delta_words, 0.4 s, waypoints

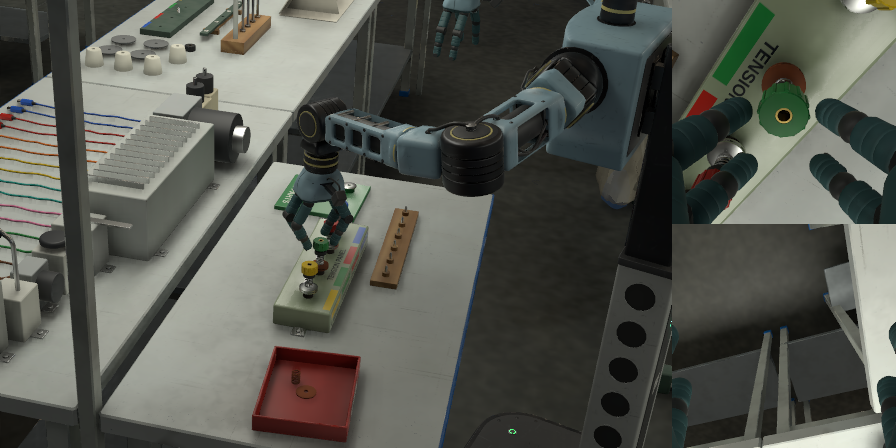R 303 696 2149, 0 100 0, -48 0 -88, 112, tips 19 -66 131, 19 66 131, -19 66 131, -19 -66 131. L 16 875 1582, 0 100 0, -91 0 -41, 34, tips 18 25 131, 19 -25 131, -19 -24 131, -19 24 131. Base. Camera 981, 3 47 88, 100 -6 0

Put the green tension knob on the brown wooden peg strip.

R tipaway 0 L right 20 near 3 cw 63 open 1t500500500i500500500m500499500r500501500 B500500500
